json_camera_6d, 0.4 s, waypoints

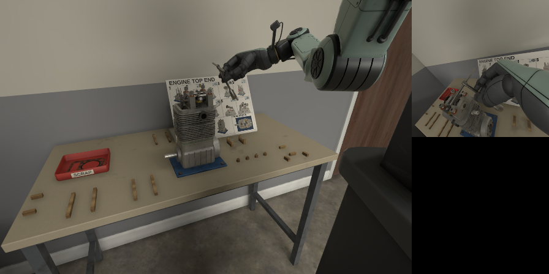R 72 -215 754, -73 67 -10, -45 -38 81, 3, tips 20 46 149, 30 67 150, 9 67 150, -13 51 67. Base. Camera 1218, -1 -90 -45
{"arm": {"position": [0.072, -0.215, 0.754], "rotation": [-0.507, -0.635, -0.582, -0.453, -0.378, 0.807], "gripper": 0.003, "thumb": [0.020, 0.046, 0.149], "index": [0.030, 0.067, 0.150], "middle": [0.009, 0.067, 0.150], "ring": [-0.013, 0.051, 0.067]}, "base": [0.000, 0.000, 0.000]}

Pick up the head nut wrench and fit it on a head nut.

{"arm": {"position": [0.006, -0.253, 0.691], "rotation": [-0.331, -0.904, -0.272, -0.389, -0.132, 0.912], "gripper": 0.000, "thumb": [0.021, 0.061, 0.143], "index": [0.030, 0.060, 0.147], "middle": [0.008, 0.059, 0.146], "ring": [-0.013, 0.051, 0.067]}, "base": [0.000, 0.000, 0.001]}
